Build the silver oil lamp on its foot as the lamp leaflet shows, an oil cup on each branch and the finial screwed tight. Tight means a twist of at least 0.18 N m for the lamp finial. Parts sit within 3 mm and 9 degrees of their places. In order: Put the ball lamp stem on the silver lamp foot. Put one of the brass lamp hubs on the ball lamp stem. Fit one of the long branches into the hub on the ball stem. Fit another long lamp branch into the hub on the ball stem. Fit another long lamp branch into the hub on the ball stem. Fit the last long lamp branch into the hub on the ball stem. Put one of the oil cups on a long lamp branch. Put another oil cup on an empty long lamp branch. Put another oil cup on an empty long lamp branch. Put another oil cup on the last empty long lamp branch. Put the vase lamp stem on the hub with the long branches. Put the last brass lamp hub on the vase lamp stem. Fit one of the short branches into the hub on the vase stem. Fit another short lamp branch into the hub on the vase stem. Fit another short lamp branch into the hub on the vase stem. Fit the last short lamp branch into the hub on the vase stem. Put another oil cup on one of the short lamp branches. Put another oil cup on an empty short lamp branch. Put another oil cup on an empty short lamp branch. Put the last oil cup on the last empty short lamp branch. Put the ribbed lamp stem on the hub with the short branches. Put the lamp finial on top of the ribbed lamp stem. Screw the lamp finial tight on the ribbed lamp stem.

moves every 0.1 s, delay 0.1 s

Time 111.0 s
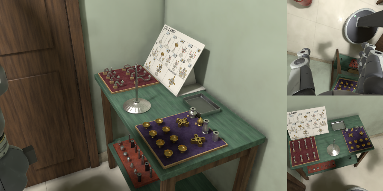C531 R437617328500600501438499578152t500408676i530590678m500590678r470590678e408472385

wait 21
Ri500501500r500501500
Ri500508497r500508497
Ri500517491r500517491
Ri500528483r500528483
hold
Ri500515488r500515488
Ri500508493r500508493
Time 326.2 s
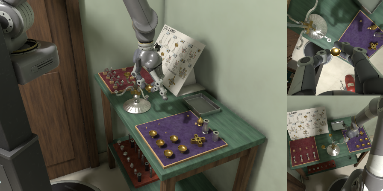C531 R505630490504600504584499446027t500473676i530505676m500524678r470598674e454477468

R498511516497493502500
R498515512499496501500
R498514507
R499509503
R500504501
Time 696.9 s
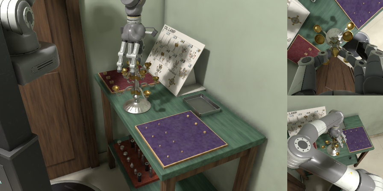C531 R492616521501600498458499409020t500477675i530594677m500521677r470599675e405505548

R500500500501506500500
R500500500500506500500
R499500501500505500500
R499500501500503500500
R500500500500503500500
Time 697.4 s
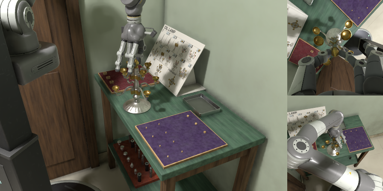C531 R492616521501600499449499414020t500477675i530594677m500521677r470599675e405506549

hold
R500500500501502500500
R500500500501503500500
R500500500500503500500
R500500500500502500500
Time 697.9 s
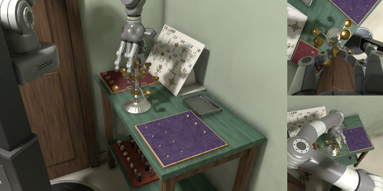C531 R492616521501600499446500416020t500477675i530594677m500521677r470599675e405507549

R500500500500502500500
R500500500500503500500
R500500500500503500500
R500500500501503500500
R500500500501505499500
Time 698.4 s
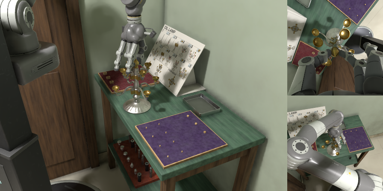C531 R492616521500600499442499419020t500477675i530594677m500521677r470599675e405508550

R500500501500506499500
hold
hold
R500500501501502500500
R500500501501504500500
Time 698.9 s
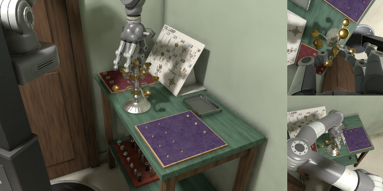C531 R492616521501600499438500422020t500477675i530594677m500521677r470599675e404509550

R500500501500505500500
R500500501500504500500
R500500501500504500500
R500499501500505500500
R500499501501504500500
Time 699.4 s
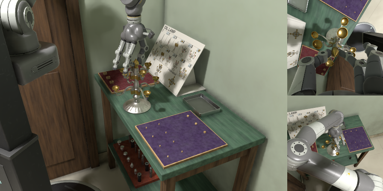C531 R492616521501600498431499427020t500477675i530594677m500521677r470599675e404510551

R500499500501504500500
R500500500500505500500
R500500501500505500500
R500500500500504500500
R500500500501504500500
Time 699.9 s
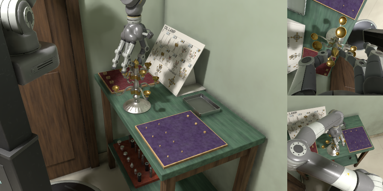C531 R492616521500600499427499432020t500477675i530594677m500521677r470599675e404511552

R500500500501504499500
R500500500500504499500
R500499500500505500500
R500499500500505500500
R500499500500504500500
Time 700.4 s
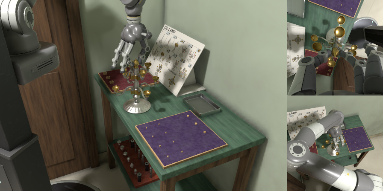C531 R492616521501600499422500438020t500477675i530594677m500521677r470599675e403512552

R500499500500505500500
R500500500501505500500
R500500500501504500500
R499499500500503500500
R500499500500502500500
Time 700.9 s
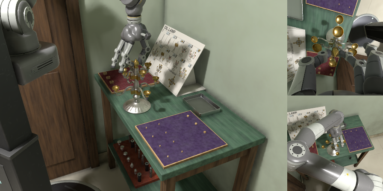C531 R492616521500600499418500443020t500477675i530594677m500520677r470599675e403513553

R500500500500502500500
R500500500500502499500
R500500501500502499500
R500500501500502500500
R500499500501502500500
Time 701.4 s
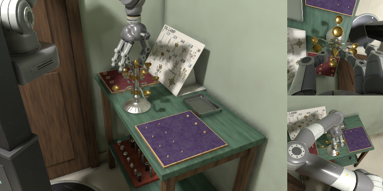C531 R492616521501600499416500445020t500477675i530594677m500521677r470599675e403514553

R500499500501502500500
R500499501500502500500
R500499501500502500500
R500499501500502500500
R500499501500502500500
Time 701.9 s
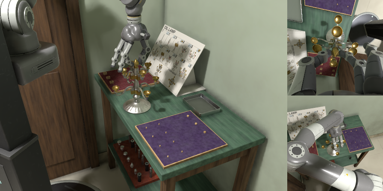C531 R492616521500600499415500447020t500477675i530594677m500521677r470599675e403514553

hold
hold
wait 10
R500499500501503499500
R500499500501505499500
R500499500500505500500
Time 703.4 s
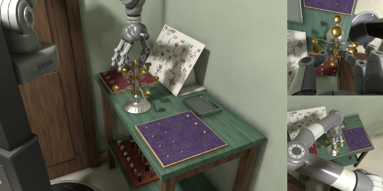C531 R492616521501600499413501451020t500477675i530594677m500521677r470599675e403515553

R501499500500505500500
R501499500500504500500
R500499500500504500500
R500499500501505500500
R500499500501505499500
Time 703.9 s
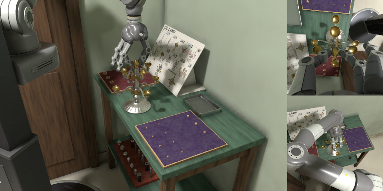C531 R492616521500600499410500457020t500477675i530594677m500521677r470599675e403516554

R500499500500505499500
R500499500500505500500
R500499499500505500500
R500499499500504500500
R500499499500503500500
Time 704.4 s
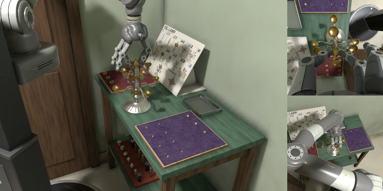C531 R492616521501600499407500463020t500477675i530594677m500521677r470599675e402517554

R500499499500503500500
hold
R500499500500502499500
hold
R500499500501502500500
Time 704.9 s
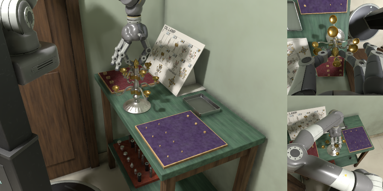C531 R492616521501600499406501466020t500477675i530594677m500521677r470599675e402518555

R500499500501503500500
R500500500500499500500
hold
hold
hold
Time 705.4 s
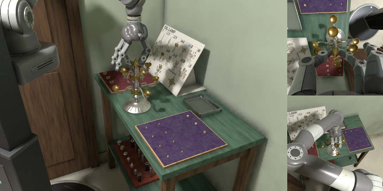C531 R492616521501600499406500465020t500477675i530594677m500521677r470599675e402517555

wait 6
Rt500515494m500478491
Rt500501500m500498500
Rt500499500m500501500
Rt500498500m500502500
Rt500497500m500503500
Rt500493500i500507497m500507500r500506497
Rt500486500i500517491m500512500r500514491
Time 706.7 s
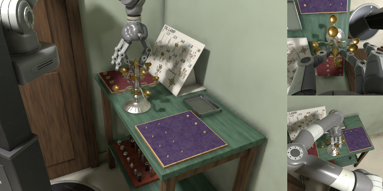C531 R492616521501600499406500466030t500473676i530596676m500526678r470601674e402518555

Rt500490500i500517490m500510500r500518488
Ri500516490r500516488
Ri500514490r500512491
Ri500511491r500507494
hold
